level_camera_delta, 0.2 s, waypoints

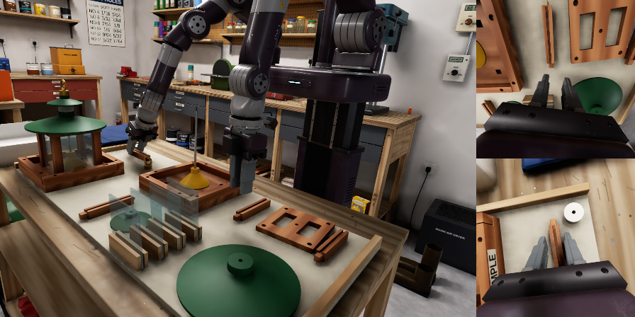R -356 336 1077, -39 85 35, 66 0 75, 34. L 24 263 625, 0 100 0, 59 0 -81, 27. Base. Camera 1175, 2 31 95, 100 -7 0

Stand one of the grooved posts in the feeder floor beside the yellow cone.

R497507503500500500500 L500500500 B500500500
